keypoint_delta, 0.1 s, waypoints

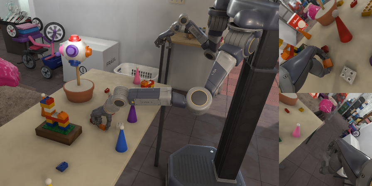R 187 472 1485, 0 100 0, -96 0 28, 26, tips 16 19 107, 16 75 108, 6 44 74, -10 40 66, -21 39 60. L -138 654 834, 0 100 0, 83 0 -55, 26, tips 15 -25 124, 24 -65 125, 7 -66 125, -9 -40 61, -21 -39 55. Base. Camera 1422, 3 49 87, 100 -5 0

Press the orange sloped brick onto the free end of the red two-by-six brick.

R500500500495500501504500499t500499500i500501501m500499498r500500500l500501500 L501465504488500507512500491t502478493i499511497m499511496r499500497l500500498 B500500500
